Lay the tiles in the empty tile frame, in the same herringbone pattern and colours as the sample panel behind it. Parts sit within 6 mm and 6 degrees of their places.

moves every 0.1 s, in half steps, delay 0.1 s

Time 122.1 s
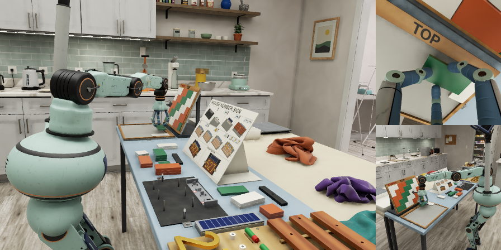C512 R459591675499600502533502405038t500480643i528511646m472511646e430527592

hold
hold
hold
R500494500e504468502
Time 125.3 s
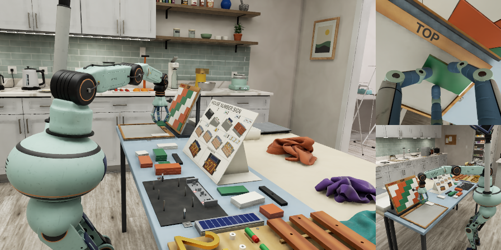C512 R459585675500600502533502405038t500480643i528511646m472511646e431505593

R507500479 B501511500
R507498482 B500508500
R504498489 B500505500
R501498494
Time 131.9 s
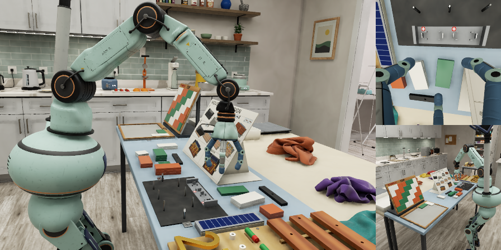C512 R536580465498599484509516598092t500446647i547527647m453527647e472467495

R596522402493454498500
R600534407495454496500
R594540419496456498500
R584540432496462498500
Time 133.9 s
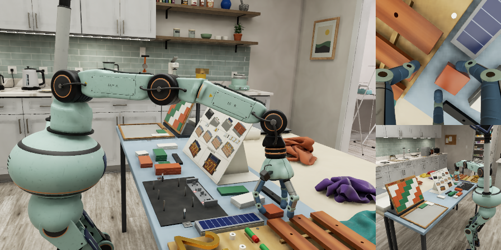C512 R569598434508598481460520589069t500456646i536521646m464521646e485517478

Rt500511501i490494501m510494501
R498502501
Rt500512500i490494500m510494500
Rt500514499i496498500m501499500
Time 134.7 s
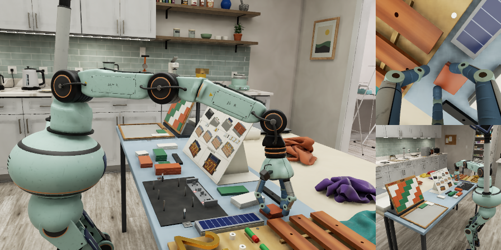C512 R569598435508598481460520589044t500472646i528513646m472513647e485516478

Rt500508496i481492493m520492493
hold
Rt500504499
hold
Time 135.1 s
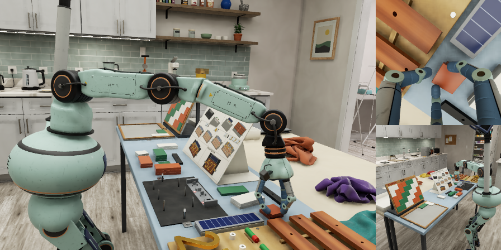C512 R569598435508598482460520589037t500480643i528509646m472510646e485517478

R499502498500500500500
hold
hold
hold
hold
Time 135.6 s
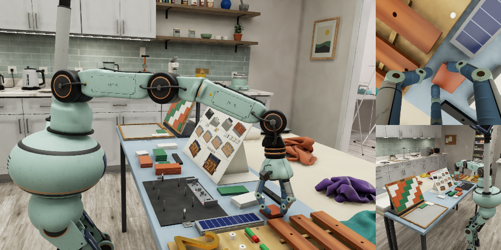C512 R568598435508598482460520590037t500480643i528509646m472509646e485516478

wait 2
R500496500
R498486501
R489464511
R474444525m519496493
R451438548
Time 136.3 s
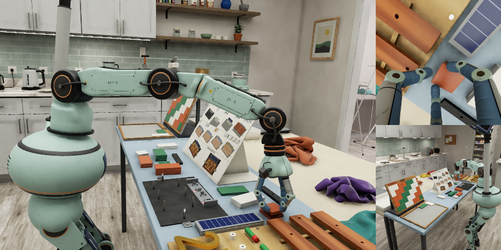C512 R567595435508598482460520590037t500480643i528509646m472509646e484509478

R433444564501502502500
R423458577
R416476588501502502500
R411490594
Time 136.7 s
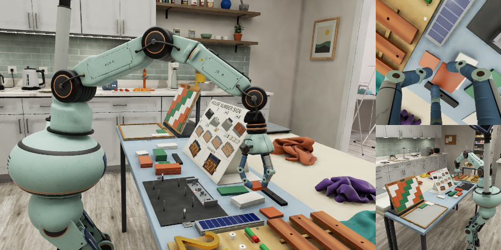C512 R552582451509598482461520590037t500480643i528509646m472509646e475473490

R414498597502502503500
R418502597
R418504599502502503500
R420502600
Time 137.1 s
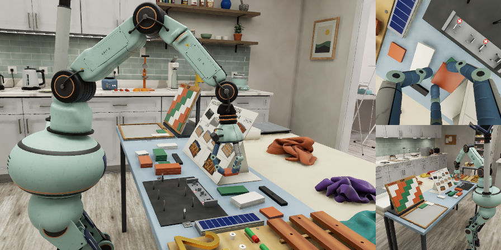C512 R534581473509598482462519590037t500480643i528509646m472509646e466458502

R425502602502502503500
R427502605502502503500
R429502604
R428502606502502503500
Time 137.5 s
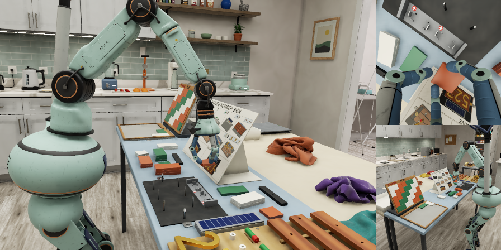C512 R517581495508598483463519591037t500480643i528509646m472509646e458449513

R433502606
R435502606503502500500
R435502609503502500500
R438500609502502503500
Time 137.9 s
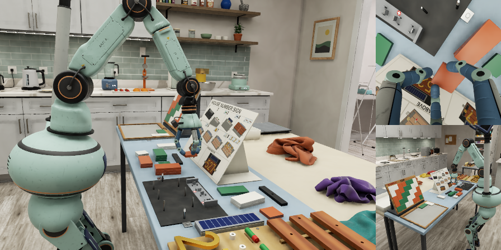C512 R504581516507598484464518591037t500480643i528509646m472509646e452446521

R439500611502502503500
R440502615
R440502615
R443502613504502502500
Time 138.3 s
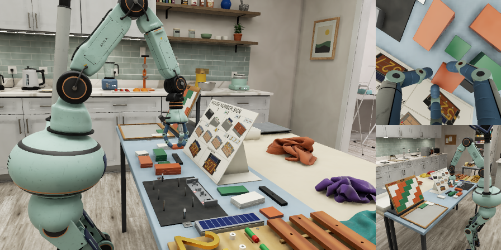C512 R489581543507598484465517592037t500480643i528509646m472509646e444443535

R444500617
R447500615502502503500
R446502616
R447502617
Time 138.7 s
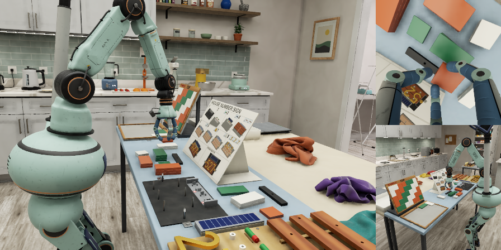C512 R476581568506599485466516593037t500480643i528509646m472509646e439445547

R448500619504502502500
R450500618
R448500619
R450502618501502502500
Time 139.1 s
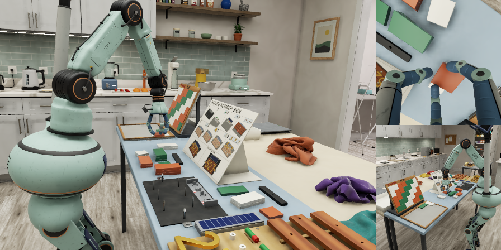C512 R466581590506599486467515593037t500480643i528509646m472509646e435448556

R451508619
R451520619504502502500
R451534616
R453544612
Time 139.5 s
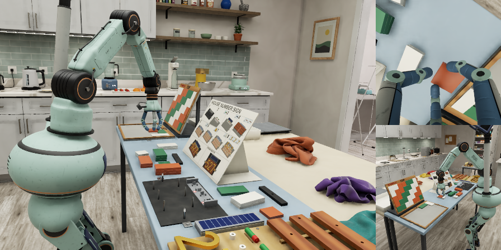C512 R453585620505599486468515594037t500480643i528509646m472509646e429460574

R459544600501502502500
R471534573
R483520541503500500500
R493508518
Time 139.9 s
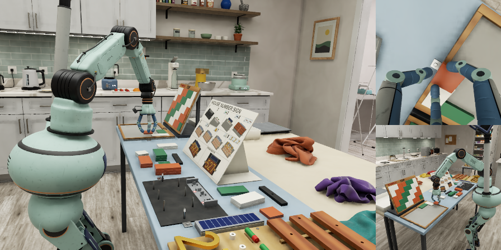C512 R445593638505599486469515594037t500480643i528509646m472509646e426472585

hold
hold
hold
hold
hold
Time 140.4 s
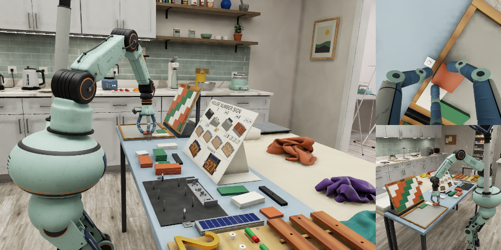C512 R445594640505599487469514594037t500480643i528509646m472509646e426472585

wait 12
R501504502499502498500
R501510504499504498500
R499514506499504498500
R500512503
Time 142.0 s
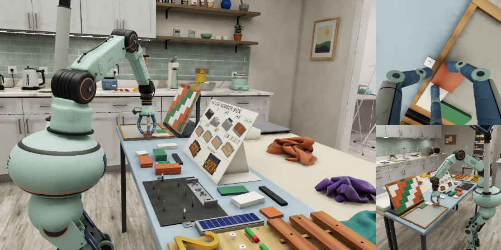C512 R445595640505599486471515594037t500480643i528509646m472509646e426474586

R502510499
R503508498
R504506499
R504502499
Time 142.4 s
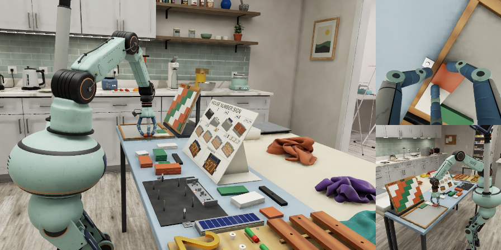C512 R445597640505599486471515595037t500480643i528509646m472509646e427475587

hold
R502500499
hold
R502500499
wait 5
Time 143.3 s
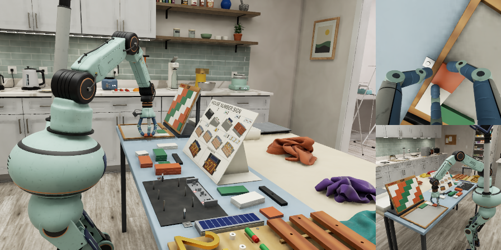C512 R446597640505599486471515595037t500480643i528509646m472509646e427475587

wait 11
R502500496i481496493
R502498496t500494501i487500496m513499496
R502492496t500480504i503508500m496506500
R502482493t500470503i517514500m482514500
R509458483500504500500t500474502i520515500m480516500
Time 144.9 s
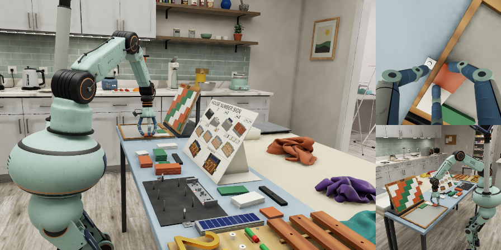C512 R446595639505599486471515595057t500461646i532516646m468515647e427473586

R519438465498508501500i516512500m484513500
R534424436498512501500t500494500i507506500m493506500
R548424409500518500500m498502500
R556442393500522500500
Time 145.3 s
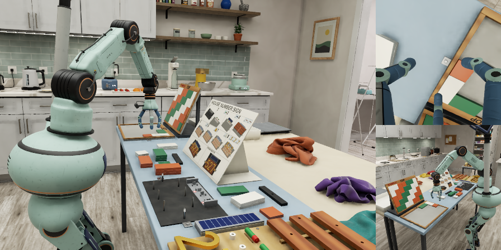C512 R453580626504599486480515597092t500447647i547527647m453527647e429459574

R558466389498522501500
R559486391497522500500
R561496389497524500500
R558500389498522501500
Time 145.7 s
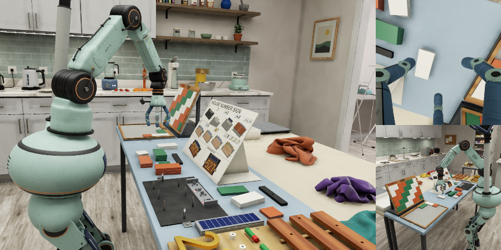C512 R466575602501599485497515599092t500446647i547527647m453527647e435450559

R557502387498522501500
R558502389499522498500
R558500389499522498500
R558500389497522500500
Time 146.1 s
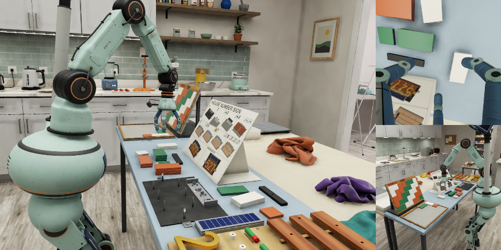C512 R477576580498599486511514598092t500446647i547527647m453527647e439446550

R560500388497524500500
R558500389497524500500
R559500391499522498500
R559500391499522498500
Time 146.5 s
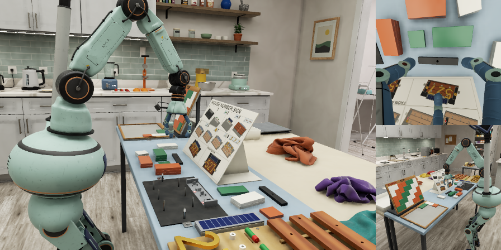C512 R491576552495599486531515594092t500446647i547527647m453527647e446445536

R561500389497522500500
R561500389497522500500
R561500389497522500500
R562500391499522498500
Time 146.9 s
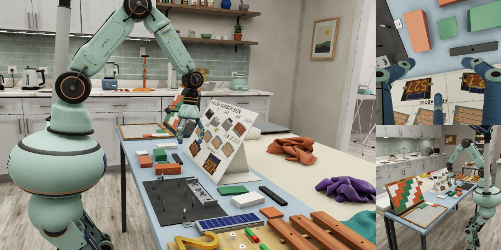C512 R504575528492599486546516587092t500446647i547527647m453527647e453447525

R561500392500522500500
R563500388500522500500
R562500391497522500500
R565500391497522500500
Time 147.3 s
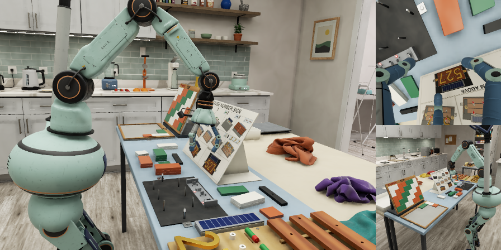C512 R518575504490599488561516578092t500446647i547527647m453527647e461452514

R565500391499522498500
R563506393499522498500
R565514394499522498500
R566534393499522498500
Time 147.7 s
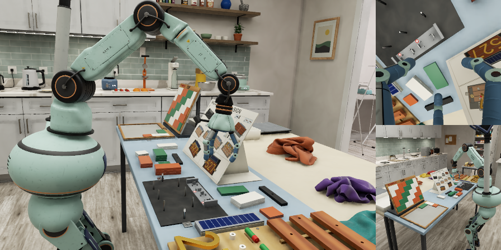C512 R532577480488599490573516566092t500446647i547527647m453527647e470463502

R566552393497522500500
R562560401497520500500
R555558414499518498500
R537542443499512498500
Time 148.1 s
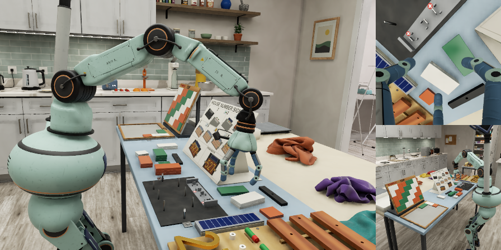C512 R545589458486599492582516554092t500446647i547527647m453527647e481485488

R521524471499506498500
R510508490
hold
R501500502
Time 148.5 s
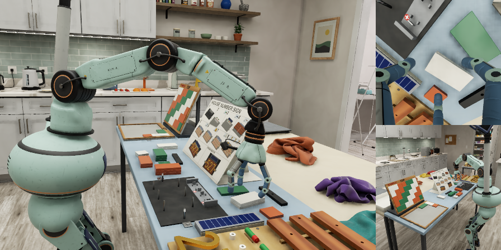C512 R547592454486599492584516552092t500446647i547527647m453527647e482491486

hold
hold
hold
R498518501500504500500t500512500i490495500m510494500
R498534501500506497500
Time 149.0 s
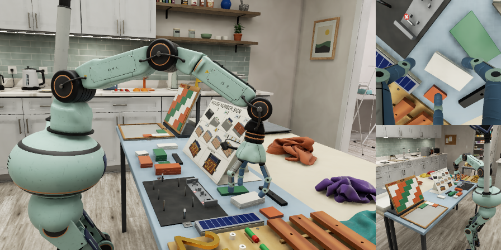C512 R547593454486599492585516551088t500449647i546526647m455526647e483492486

R500532503t500512500i490494500m510494500
R498520501500502500500t500512500i490494500m511494500
R500510500t500512500i489494500m511494500
Rt500512500i489494500m511494500
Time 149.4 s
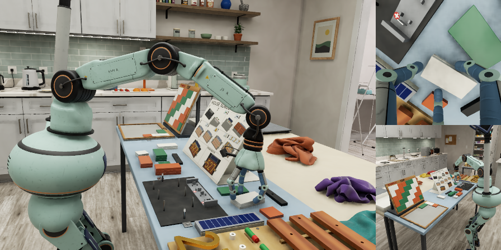C512 R547598455486599492586516549056t500466647i532519647m468518647e483494486

Rt500512500i489494500m505498500
Rt500501499i496498498m504498498
Rt500501498i493497497m508497497
Rm508497497
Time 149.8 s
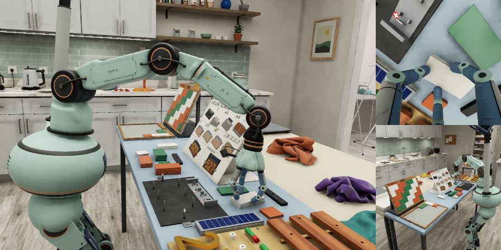C512 R547598455487599492586515549045t500473646i528515646m471515646e483494486

hold
Rt500503500i492497498m509496498
Rt500503500i491496498m510496498
Rt500504499i490496497m511496497
Rt500503499i489496497m512496497
Rt500503499i487496496m513495496
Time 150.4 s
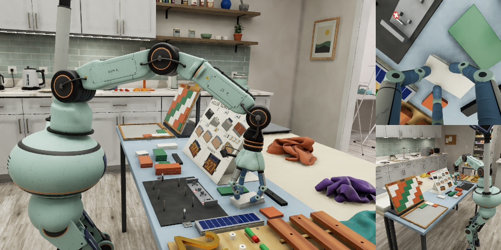C512 R547598455487599492586515549040t500478644i528513646m472513646e483494486

Rt500503499i486496496m514495496
R500498500t500503499i485495495m515495495
R500492500t500503498i484495494m516495494
R498480504t500503499i483495494m517495494
